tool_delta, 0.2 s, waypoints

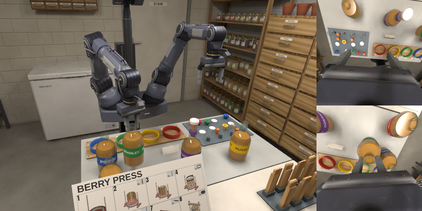R -107 457 723, 0 100 0, -80 0 -60, 36. L 266 308 934, 0 100 0, -94 0 -34, 110. Base. Camera 1447, 1 43 90, 100 -2 0

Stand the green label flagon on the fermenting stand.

R449479495500500517490 L500500500 B500500500
